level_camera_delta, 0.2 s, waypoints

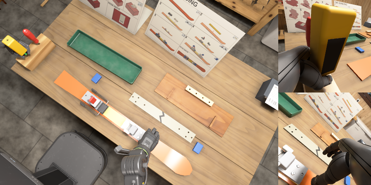R 41 820 -7, 0 100 0, 58 0 82, 59, tips 13 6 106, 18 76 107, 3 80 105, -11 81 102, -24 82 89. L -556 871 401, 53 66 -53, -68 -4 -73, 17, tips 12 -27 103, 17 -57 104, 3 -55 103, -11 -53 101, -23 -57 91. Base. Camera 972, 2 97 23, 100 -2 0

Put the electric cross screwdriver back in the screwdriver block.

R500500500500500500501t500497499i500502500m500500500r500500500l500500500 L500500500500500500514t500511501i500490500m500491500r500491500l500490501 B500500500
